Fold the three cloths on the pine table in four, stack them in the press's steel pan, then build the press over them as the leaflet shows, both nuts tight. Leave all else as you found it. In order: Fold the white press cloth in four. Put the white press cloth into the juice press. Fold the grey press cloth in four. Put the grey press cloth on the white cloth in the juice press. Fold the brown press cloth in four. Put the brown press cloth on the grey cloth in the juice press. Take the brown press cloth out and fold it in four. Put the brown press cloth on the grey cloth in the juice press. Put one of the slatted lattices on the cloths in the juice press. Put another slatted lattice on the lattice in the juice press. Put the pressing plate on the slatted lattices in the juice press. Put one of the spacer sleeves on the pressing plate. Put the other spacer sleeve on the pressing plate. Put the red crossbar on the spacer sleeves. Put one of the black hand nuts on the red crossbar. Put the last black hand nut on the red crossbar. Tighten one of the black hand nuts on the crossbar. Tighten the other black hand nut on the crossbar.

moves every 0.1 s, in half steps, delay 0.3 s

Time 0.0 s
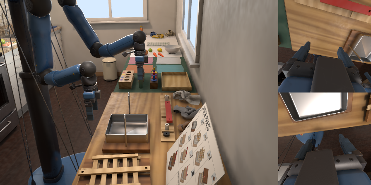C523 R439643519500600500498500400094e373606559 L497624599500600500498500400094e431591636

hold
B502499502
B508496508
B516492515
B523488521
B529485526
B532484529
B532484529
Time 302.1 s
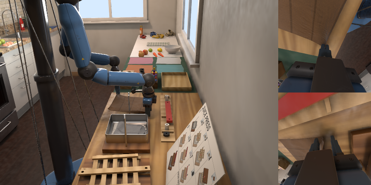C523 R508671575500598522482521404040e432595547 L457672649506600500400506503002e377592652

R497480500493500501500
R499484501496500501500
hold
R500498500
hold
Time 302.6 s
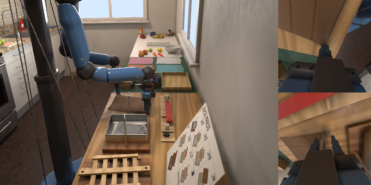C523 R507664575500599515482514403043e430595547 L457672649506600500400506503002e377592652

hold
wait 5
R500502503499500499496
R500506508497500500487
R500508511496500501500
R500510514496500501478
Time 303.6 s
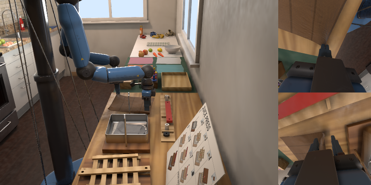C523 R507664575500599514482514403043e430595547 L457672649506600500400506503002e377592652

R498512516494500500500
R501512516496500499468
R501514516496500499500
R501514516494500500469
R500514517
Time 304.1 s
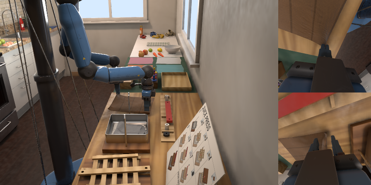C523 R507666578500600509482509402043e432595548 L457672649506600500400506503002e377592652

R500514520500500500496
R500514520
R501516518500500500495
R501516513
R500514506
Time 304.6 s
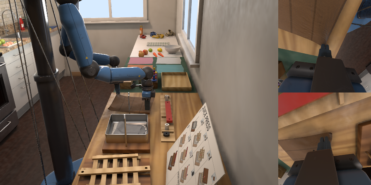C523 R507671584500600507482507402003e435595551 L457672649506600500400506503002e377592652

R499512496
R497510489
R496508482
R496504476
R496500473
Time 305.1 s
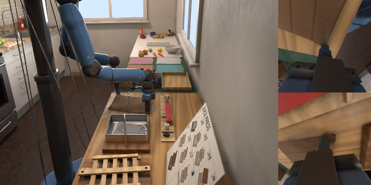C523 R507675584500600506482506402000e436594551 L457672649506600500400506503002e377592652

R496500470
R498500469
R498500469
R496500467
R496500467
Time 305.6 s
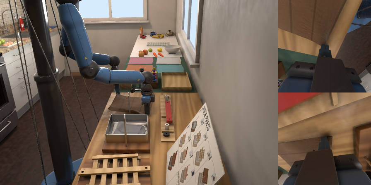C523 R506676578500600507482507402000e434595550 L457672649506600500400506503002e377592652

R496500465
R496500465
R496500470
R498498477
R496494487497502500500
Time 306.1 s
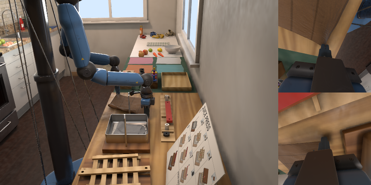C523 R506676568500600507482507402000e431595547 L457672649506600500400506503002e377592652

R494488494493506501500
R493480501492506500500
R494474503493504501500
R493476504496504501500
R496482504496504499500
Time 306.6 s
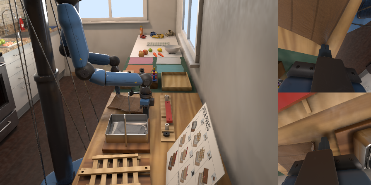C523 R505674564500600504479504402000e429596546 L457672649506600500400506503002e377592652

R499490501497502500500
R500496500
hold
hold
hold
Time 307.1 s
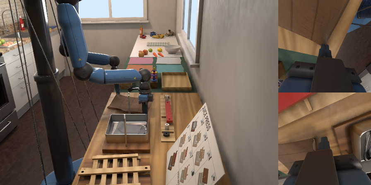C523 R503669565500600500477500403000e427596546 L457672649506600500400506503002e377592652

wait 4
R493488510500502500510
R484474524500502500516
R474466533500504500500
R465464536500506500523
R457466539500506500500
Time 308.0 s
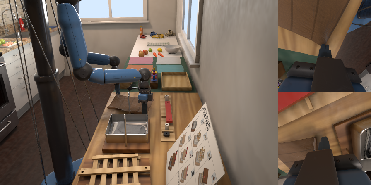C523 R502667566500600500476500403000e426596546 L457672649506600500400506503002e377592652

R451472542500508500505
R446478541501512501500
R440484539501514501505
R434488536500516500500
R430490534501516501504
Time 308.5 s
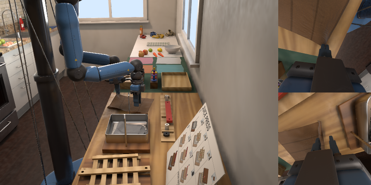C523 R489658578500600500468500405031e417596544 L457672649506600500400506503002e377592652

R429492533501514501500
R430496531500516503500
R430502528501518504500
R430506526500518506500
R435508524500516506500
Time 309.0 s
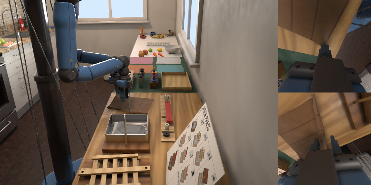C523 R470655588500600499454499411040e409595536 L457672649506600500400506503002e377592652

R444510520503514506500
R455510513501510504500
R467506509500508503500
R483504505
hold
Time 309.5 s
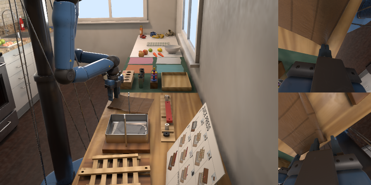C523 R454657593496600500442497418040e408594530 L457672649506600500400506503002e377592652

R500500500
hold
hold
hold
hold
hold
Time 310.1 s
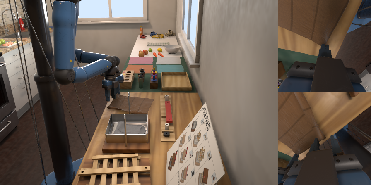C523 R451658594495600500441497420040e408594529 L457672649506600500400506503002e377592652

hold
R499500501500492500500
R500500503500484500500
R500500503500476500500
R500500506501472499500
R498502507501468499500
R498502507501466499500
R500502506501464499500
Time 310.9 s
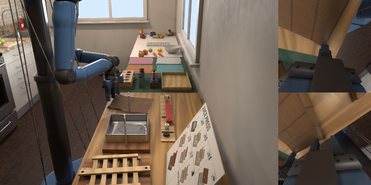C523 R451658594495600499450497413040e409594529 L457672649506600500400506503002e377592652

R500504506501464499500
R500504508501464499500
R500504508501464499497
R498506507501466499500
R498508507501466499500
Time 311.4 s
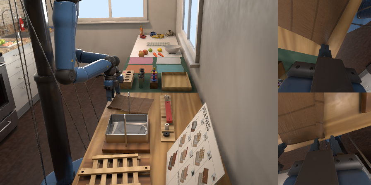C523 R451659596497600499484499401040e410594530 L457672649506600500400506503002e377592652

R500506506500464497500
R500506506500464497500
R498508507501464499500
R498508507500464500500
R498508507500466500500
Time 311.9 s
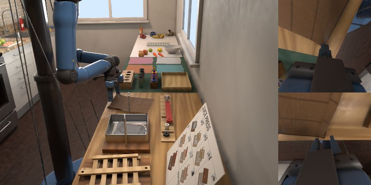C523 R451660598499600499515499401037e411595530 L457672649506600500400506503002e377592652

R498508507501466499500
R498510510501464499500
R498512510499464499500
R498516510499464499500
R498518510499466499500
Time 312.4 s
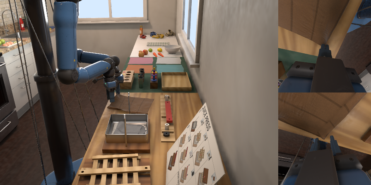C523 R451663600500600500548500412037e412595531 L457672649506600500400506503002e377592652

R497518508499466499500
R498520507499466499500
R501520504499470499500
R500518503500476500500
R499518501500488500500
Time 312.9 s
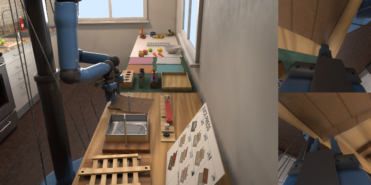C523 R450667603502600499575498434037e413595533 L457672649506600500400506503002e377592652

R500518500
R500516500500500500500
R500514500
R500512500
R499508499500500500493
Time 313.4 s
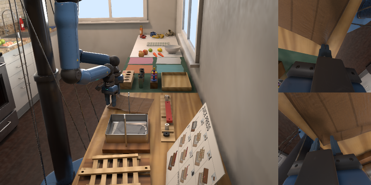C523 R450673603502600498585497448037e415595535 L457672649506600500400506503002e377592652

R501504499
R504502496500500500490
R506500497
R506500497
R506500497500500500492
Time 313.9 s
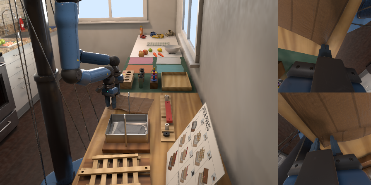C523 R450676603502600498585497448037e415596535 L457672649506600500400506503002e377592652

R504498496500500500490
R503498497500500500495
R504500496500500500491
R507500496500500500493
R507502496500500500495
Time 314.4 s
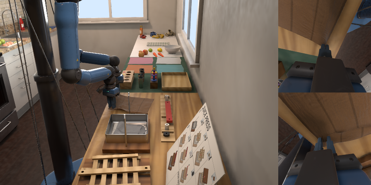C523 R452676603502600498585497448017e414596535 L457672649506600500400506503002e377592652

R506504497
R503506497
hold
hold
hold
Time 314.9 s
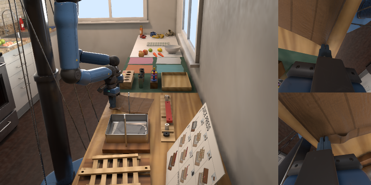C523 R453675602502600498585497448003e414595535 L457672649506600500400506503002e377592652

hold
hold
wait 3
R499500499500506500500 L501500499
R499492499501512501500 L501498499
R497484500501516501500 L504496499500502500500
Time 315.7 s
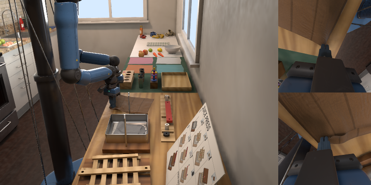C523 R453675602502600499585497448002e414595535 L457672649506600500400506503002e377592652

R497478500501518501500 L504496499500504500500
R499478501501522501500 L503496497501504501500
R500482500501526501500 L503496497501504501500
R499484499501530501500 L503496500500504500500
R497488497501534501500 L503496500500504500500
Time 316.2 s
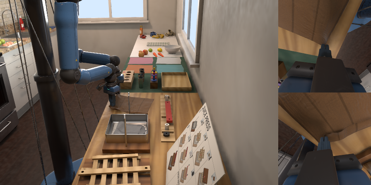C523 R453671602501600499577499437002e413595534 L458672648506600500400506505002e377592653

R496490496500536500500 L501496499500504500500
R496490493500536500500 L503496500500504500500
R497490491500534500500 L503496500500504500500
R497492491500534500500 L501494499500504500500
R496494490500536500500 L501496499500504500500
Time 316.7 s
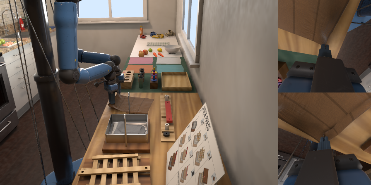C523 R452667601500600500554500416002e412595533 L459670648505600500401505509002e378593653

R496494490500536500500 L501496499500504500500
R496494490500534500500 L503496500500504500500
R496496490500534500500 L500496500500504500500
R496496490500534500500 L500496500501504501500
R497496491500534500500 L501498499
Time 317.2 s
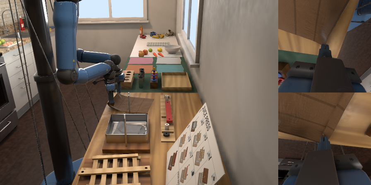C523 R451665598500600500520500402002e411595530 L459669648506600500401506513002e378593653

R497496491500536500500 L503498500500502500500
R497496491500536500500 L503496500500504500500
R496496493500534500500
R496496493500534500500 L501496499500502500500
R496496493500534500500 L501496499500502500500
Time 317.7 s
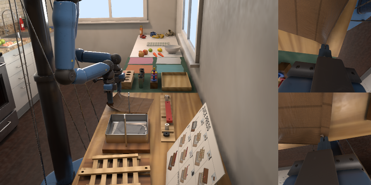C523 R450664595500600500486500401002e409594528 L460668648505600500401505516002e379593653

R499496493500536500500 L500496500500504500500
R499496493500536500500 L501496501
R496496493500534500500 L503496500500502500500
R496498493500534500500 L503496500500502500500
R496498493500534500500 L501498499500504500500
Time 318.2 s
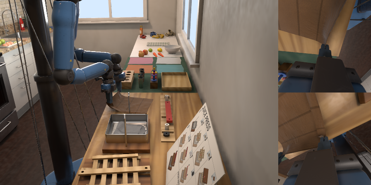C523 R450663594500600500456500410002e408594526 L460667648505600500402505518002e379593653

R497498494500536500500 L501498499
R497498494500536500500 L501496499500502500500
R499498493500534500500 L503496500500502500500
R499498493500534500500 L503496500500504500500
R497500494500536500500 L503496500
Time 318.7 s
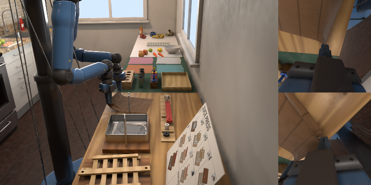C523 R449663592500600500429500430002e407593525 L461667648505600500402505520002e379593653

R499500496500536500500 L503496500
R499500496501534499500 L501496499
R499500496501534499500 L501496499500502500500
R499500496501534499500 L503496500
R499500496500534497500 L503496500501502501500
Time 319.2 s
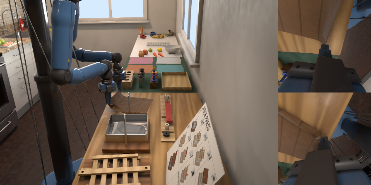C523 R448662590500600500409500458002e406593524 L462666648506600500403506522002e380593653

R500500494499536499500 L501496499
R500500494500536500500 L504496499500502500500
R499500496501534499500 L504496499
R499498496501534499500 L503496500500502500500
R499498496501532499500 L501496499
